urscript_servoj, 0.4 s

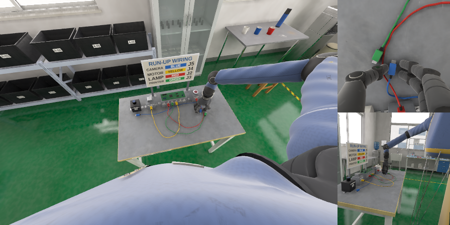R joints 79 51 -113 102 -60 -13 55, 657 -348 23, -1 0 -100, 10 100 0, 26, tips 0 -25 177, 15 24 178, -15 24 178. Torso joints 880. Camera 126 -14 881, 53 -4 -85, -9 -100 0
servoj([1.3802, 0.8842, -1.9794, 1.7884, -1.0507, -0.2290, 0.9660])
rq_move(211)
set_thumb([0.000, -0.025, 0.177])
set_index([0.015, 0.024, 0.178])
set_middle([-0.015, 0.024, 0.178])
set_torso([0.880])

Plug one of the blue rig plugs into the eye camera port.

servoj([1.3713, 0.8899, -1.9675, 1.7805, -1.0508, -0.2308, 1.0193])
rq_move(227)
set_thumb([0.000, -0.020, 0.177])
set_index([0.015, 0.019, 0.178])
set_middle([-0.015, 0.019, 0.178])
